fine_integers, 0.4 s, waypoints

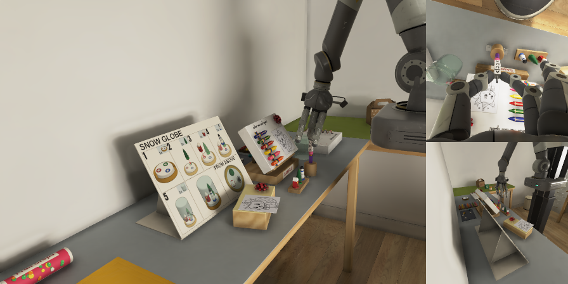R 422 -146 171, 17 2 -98, -14 99 0, 10, tips 0 -18 175, 30 97 176, 0 16 177, -30 100 175. Camera 4 1113 518, 56 -79 -27, -82 -56 -6
42174,-14625,17118,-2113,29582,155,1010,0,-1789,17525,3034,9728,17568,0,1551,17736,-3034,9955,17487

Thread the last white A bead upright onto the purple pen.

42113,-14548,16807,-2113,29570,151,956,0,-1896,17529,3034,9766,17548,0,1656,17739,-3034,9936,17498
